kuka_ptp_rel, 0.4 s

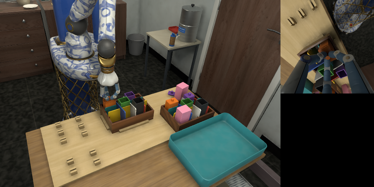R joints -36 31 -37 127 -145 -33 33, 419 22 131, 0 0 -100, -49 87 0, 8, tips 0 -10 146, 11 6 146, -12 7 146. Torso joints 585. Base. Camera 1154 -259 758, -67 42 -61, 49 87 6

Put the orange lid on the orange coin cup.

PTP_REL {A1 1.04, A2 1.16, A3 1.19, A4 -0.10, A5 1.30, A6 0.98, A7 -1.10}
GRIP(0.0)
